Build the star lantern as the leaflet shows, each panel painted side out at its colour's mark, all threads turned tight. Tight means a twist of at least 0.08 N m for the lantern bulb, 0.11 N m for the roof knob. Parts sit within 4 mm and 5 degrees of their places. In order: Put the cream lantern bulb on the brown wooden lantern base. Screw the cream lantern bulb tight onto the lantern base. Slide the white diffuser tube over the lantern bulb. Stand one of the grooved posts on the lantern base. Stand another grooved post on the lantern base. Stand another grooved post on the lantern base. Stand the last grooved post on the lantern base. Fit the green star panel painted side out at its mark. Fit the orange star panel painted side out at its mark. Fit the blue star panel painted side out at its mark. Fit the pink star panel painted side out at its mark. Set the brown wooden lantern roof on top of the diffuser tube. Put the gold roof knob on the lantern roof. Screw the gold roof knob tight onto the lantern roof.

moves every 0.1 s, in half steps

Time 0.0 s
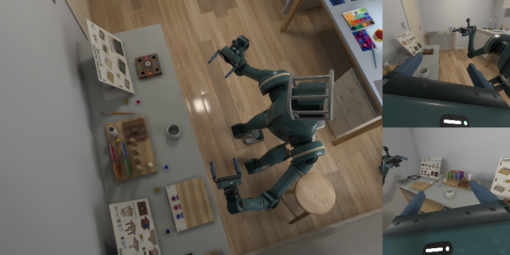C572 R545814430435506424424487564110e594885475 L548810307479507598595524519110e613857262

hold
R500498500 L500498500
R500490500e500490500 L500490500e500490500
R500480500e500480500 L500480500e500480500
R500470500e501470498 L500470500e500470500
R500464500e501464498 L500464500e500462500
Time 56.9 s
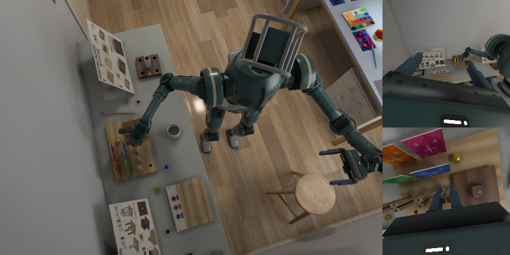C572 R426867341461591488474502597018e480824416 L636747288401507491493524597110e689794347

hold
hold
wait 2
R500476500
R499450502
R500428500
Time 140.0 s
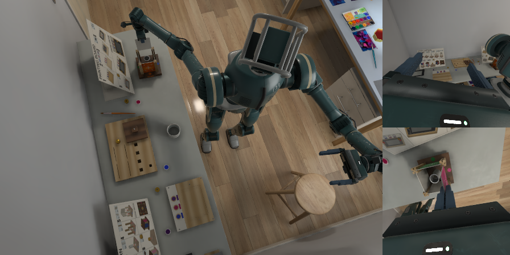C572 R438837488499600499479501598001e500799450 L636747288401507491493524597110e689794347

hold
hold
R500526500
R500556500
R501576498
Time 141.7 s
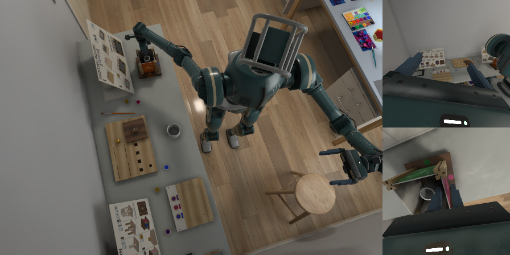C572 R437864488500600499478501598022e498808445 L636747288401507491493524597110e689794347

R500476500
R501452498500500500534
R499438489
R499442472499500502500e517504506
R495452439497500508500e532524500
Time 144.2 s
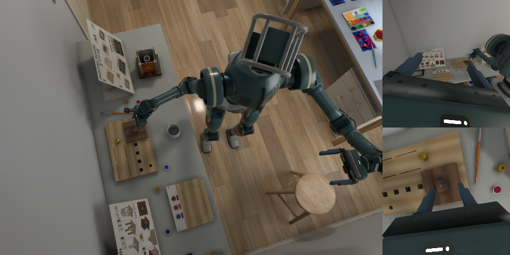C572 R428865367456589487474501597056e510838419 L636746288401507491493524597110e689794347

R499528477499500502500e491494508
R500518494
hold
hold
hold
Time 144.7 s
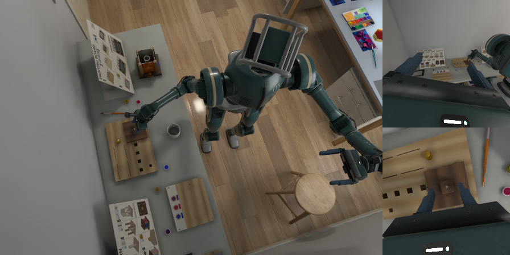C572 R428869364455588487474501597056e509837420 L636746288401507491493524597110e689794347

R494514498500498500500
R487526496500496500500
R485534495
R491534497
R496532499499498502500
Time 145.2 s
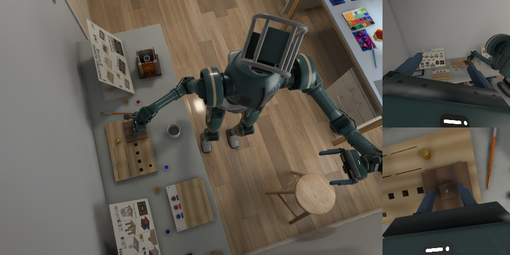C572 R425876363455588486472502596056e508837419 L636747288401507491493524597110e689794347

R498526499
R500514500500500500500
hold
R500500500
R500500500500500500460
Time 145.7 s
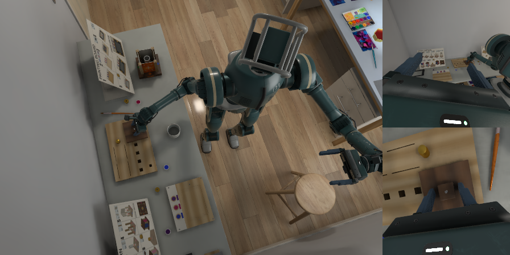C572 R425879363455588486472501596056e509838418 L636747288401507491493524597110e689794347

R500500500500500500460
R500500500500500500460
R500500500500500500460
R500500500500500500490
R500500500500500500490
R500500500500500500490
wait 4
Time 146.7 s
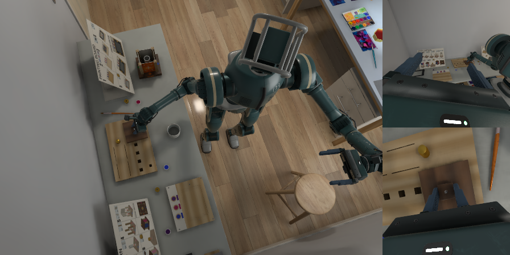C572 R425879363455588486472501596035e509838418 L636747288401507491493524597110e689794347

R502478507501504498500
R503454518499508497500
R508436545498520493500
R518434573497534489500e501480534
R530442594498544487500e512474546
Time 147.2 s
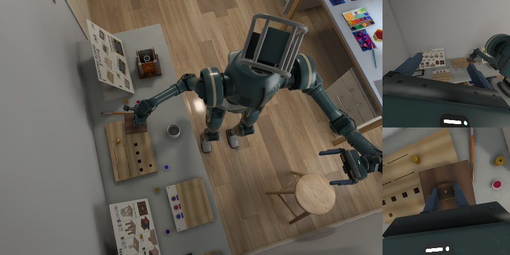C572 R428866374458591492490504599035e509835422 L636747288401507491493524597110e689794347

R539456604498550487500e521466556
R546466608500554487500e532466557
R547468611501554490500
R547468611503556492500e541472541
R543470611503556492500e538464544
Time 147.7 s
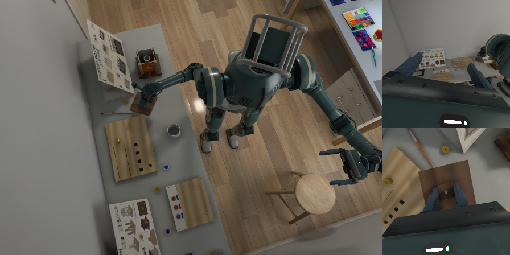C572 R440857402468594510538503593035e518828435 L636747288401507491493524597110e689794347

R533470616504556495500
R521472619505556497500
R511472620507558498500
R504472621508558501500
R500472620509556503500
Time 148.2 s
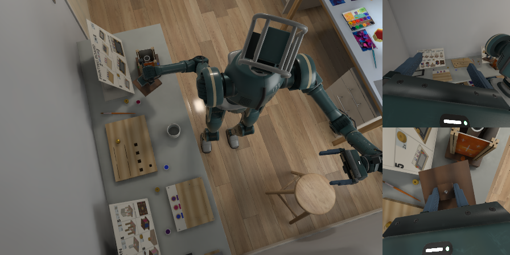C572 R444850434479594528578499562035e523821442 L636746288401507491493524597110e689794347

R499474618511554506500
R498474613512550508500e492486510
R497474604512546508500e491488508
R497480583510538508500e489490507
R498486563508528507500
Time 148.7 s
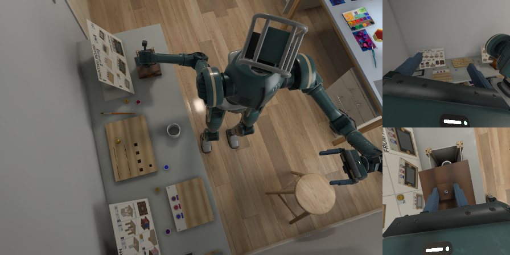C572 R443845460489590543597500526035e521817445 L636747288401507491493524597110e689794347

R499498535505514504500
R499504516504506501500
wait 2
R501500498
hold
R501500503
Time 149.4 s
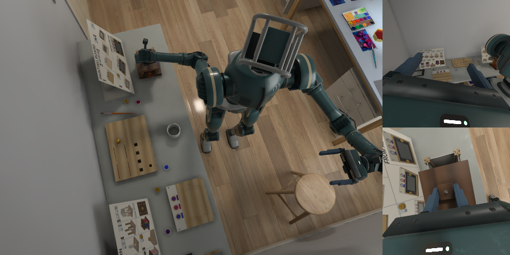C572 R443845463490589545598500521035e521817445 L636746288401507491493524597110e689794347

R497502520
R492504542
R488504555
R487504557
R491510546
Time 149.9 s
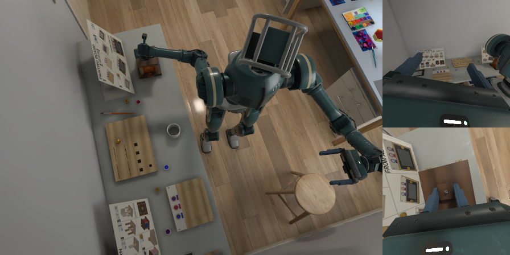C572 R441847473490589545598500521035e520814447 L636746288401507491493524597110e689794347

R494518532
R497524516
R498526506
R500524500
R500518500e501514490
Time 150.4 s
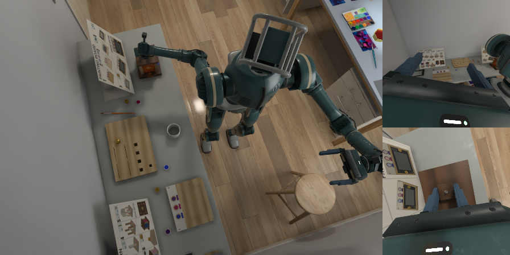C572 R440853478490589545598500521035e520815446 L636746288401507491493524597110e689794347

R501512498e501512492
R501506498
hold
hold
R500506500500500500517
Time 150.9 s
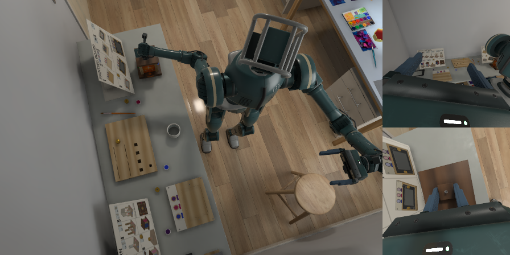C572 R440853478490589545598501521035e520816446 L636747288401507491493524597110e689794347

hold
hold
hold
hold
hold
R500478500
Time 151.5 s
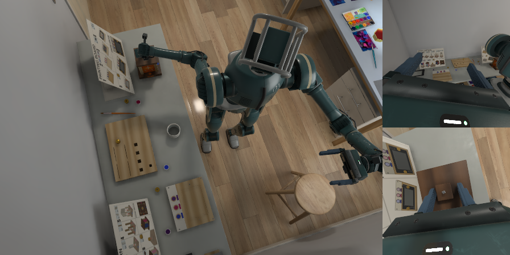C572 R440854478489589545598501521052e520816445 L636747288401507491493524597110e689794347

R499456496
R492454472499494496500
R484474442495484490500
R473498411492476485500
R467516392491470482500e457512484
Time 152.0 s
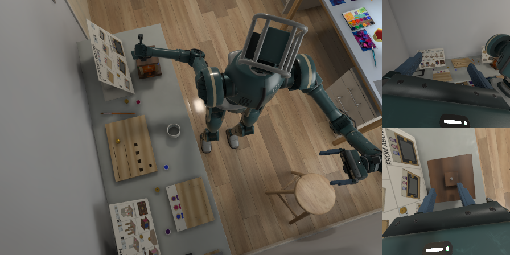C572 R437847467491590542595496531052e516814447 L636746288401507491493524597110e689794347

R464524380491466482500e453518476
R466524381491466484500
R467524379491466484500
R464524380488466485500
R464522380488466485500e441498476
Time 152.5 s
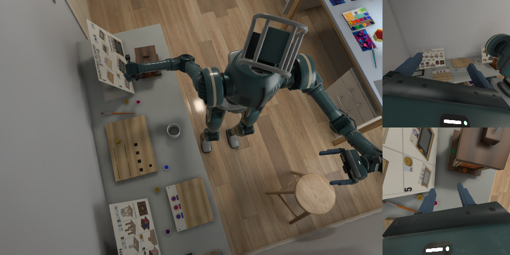C572 R428852436493595531580487559052e502817440 L636747288401507491493524597110e689794347

R464522380488466485500e439492475
R467522379489464488500
R467524379489464488500
R466524381489464490500
R464522380489464490500
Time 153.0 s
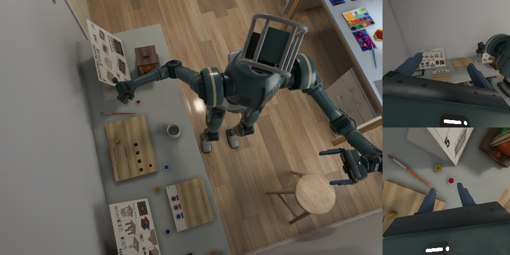C572 R419858404495598521555485582052e486816431 L636747288401507491493524597110e689794347

R467522379486464491500e444506435
R464522380488464492500e447506432
R466524381487464494500e448500430
R466522381487464494500e451494427
R467520379487464494500e455492422
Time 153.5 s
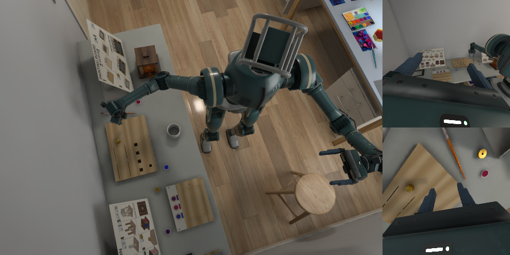C572 R411864376498599510528491596052e472816413 L636746288401507491493524597110e689794347

R468522382487464496492
R470520393488468498500
R474518409490472499500
R482520439492482499500
R490522467494490498500
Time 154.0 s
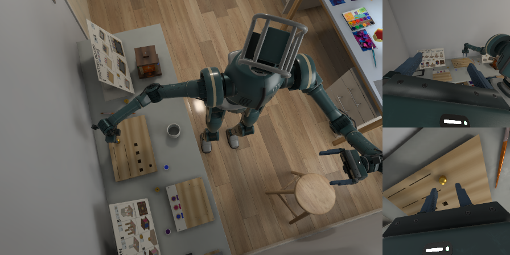C572 R403869348500600500498500600044e463813394 L636747288401507491493524597110e689794347

R497526489498496499500
R499524496
R500516500
R500506500
hold
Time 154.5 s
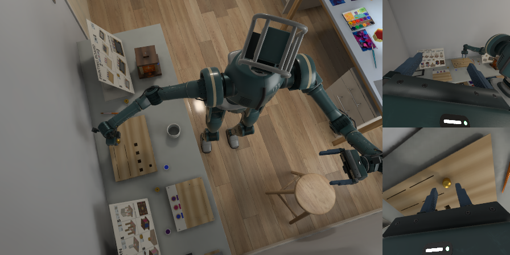C572 R402874346500600499496501600044e463814392 L636746288401507491493524597110e689794347

hold
R497514501
R497530501
R497536501
R498534499
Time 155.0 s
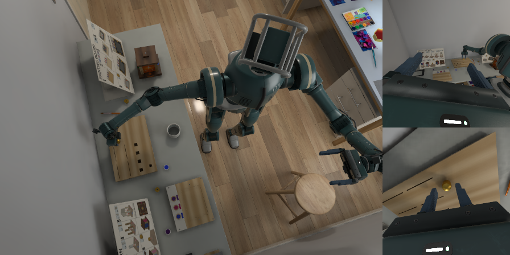C572 R402879346500600499496501600044e463814390 L636747288401507491493524597110e689794347

R500530500
R500526500
R500516500
R500506500
hold
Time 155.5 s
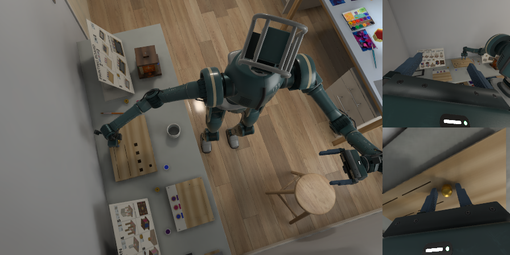C572 R402884346500600499496501600044e463815388 L636747288401507491493524597110e689794347

R500500500500500500475
R500500500
hold
hold
hold
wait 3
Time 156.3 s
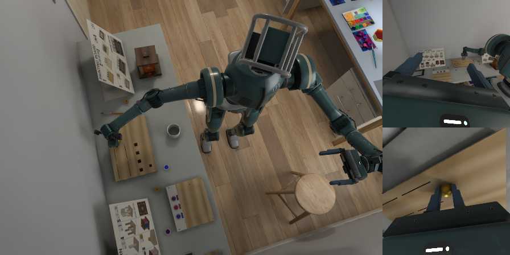C572 R402884346500600499496501600025e463815388 L636747288401507491493524597110e689794347

R504484518500492500500
R510470539500482500500e511504550
R520462572500468500500e519504582
R528462598500456500500e529498602
R532460612500450500500e535490611
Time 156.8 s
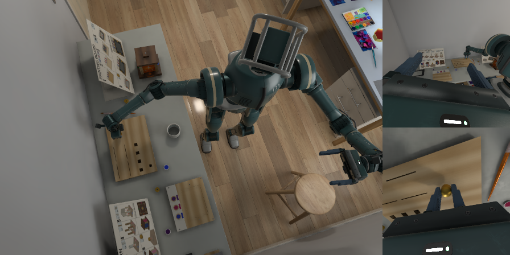C572 R406877360499600499475501597025e467816404 L636747288401507491493524597110e689794347

R532460612500450500500
R533462615501450498500
R532464612501450498500e551490582
R532464612501448498500e557502568
R534464613500448500500e560502560
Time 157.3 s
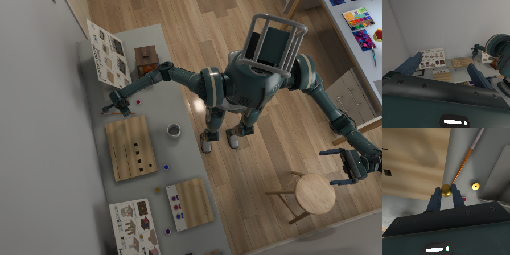C572 R414867389500600498435501576025e480813428 L636747288401507491493524597110e689794347

R534462613502450501500e559492558
R534464613503450499500e558490553
R533464610501448498500e554486547
R533464610501448498500e554486541
R533462615500448500500e553478543
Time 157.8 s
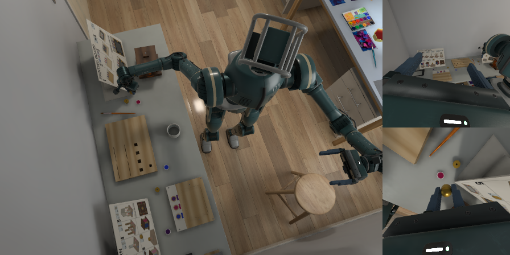C572 R423858418500600499408500538025e495810442 L636746288401507491493524597110e689794347

R534464613500450500500e549482535
R532462612500450500500e544478532
R533462610503448499500e540478526
R532462612502448501500e536476525
R533464610500448500500e532470525
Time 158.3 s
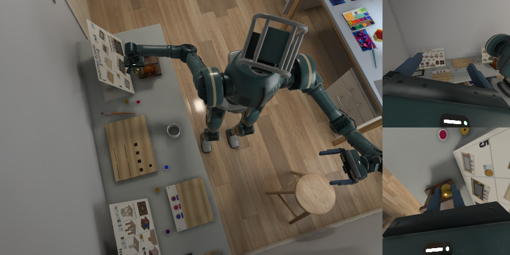C572 R432848448499600499400499493025e507804450 L636746288401507491493524597110e689794347

R535464611501450498500e525470521
R532464606501452498500e515482511
R526470591500458500500e507492504
R522480573502466501500e502498501
R514496547502478501500
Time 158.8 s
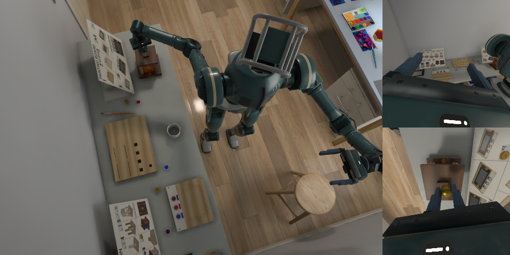C572 R439840473499600499410499456025e510800453 L636746288401507491493524597110e689794347

R507514523500488500500
R503522509
R501522503502498501500
R500514500
hold
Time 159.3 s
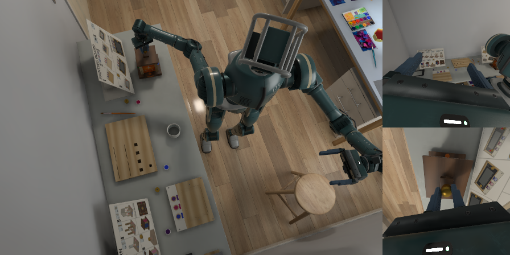C572 R441845476499600500413499450025e511801452 L636747288401507491493524597110e689794347

hold
R501506498
R501514498
R501518498e497514495
R500516500
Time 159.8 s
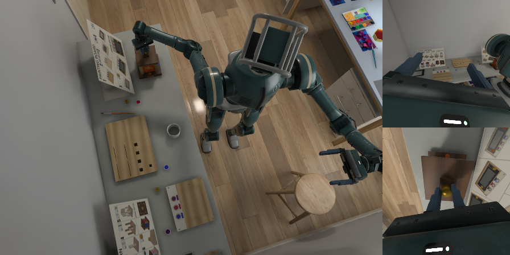C572 R441847476499600499413499451025e511802452 L636747288401507491493524597110e689794347

R500514500
R500512500501500498500
R500510500
hold
hold
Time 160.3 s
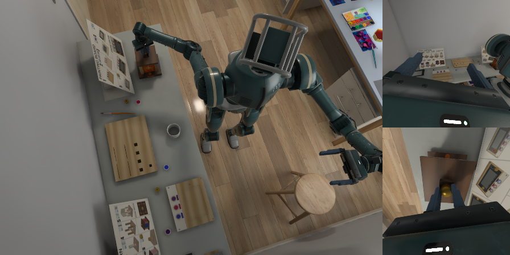C572 R441849476500600500413500451025e511803451 L636747288401507491493524597110e689794347

hold
hold
R500502500500538500500
R500502500500578500500e494516492
R500502500500604500500
R500502500500616500500e491524484
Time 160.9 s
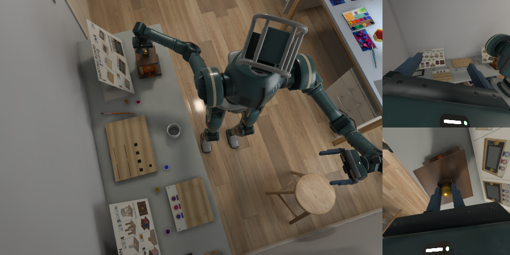C572 R441849476500600500400500505025e510806450 L636747288401507491493524597110e689794347

R502502501500622500500
R501502498500622500500e489526482
R500502500500622500500
R500502500500624500500e494512492
R500502500500624500500e504500499
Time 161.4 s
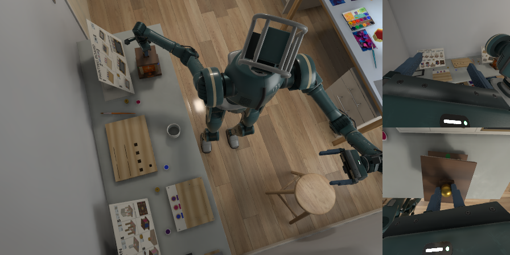C572 R440849476500600499459501591025e507810447 L636747288401507491493524597110e689794347

R501502498500622500500
R500502500500622500500e502500501
R500502500500622500500e504500501
R502502501500624500500
R501502498500624500500e501502498
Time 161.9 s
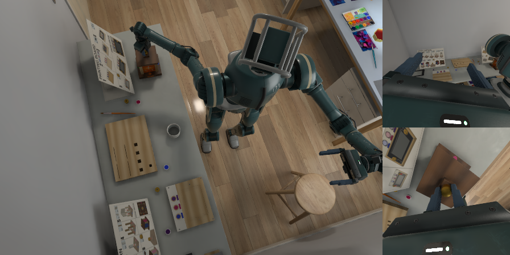C572 R441849476500600499563501577025e508811447 L636746288401507491493524597110e689794347

R499502497500624500500e502498501
R500502500500622500500e502498501
R500502500500622500500e502500501
R500502500500624500500
R500502500500624500500e500500500
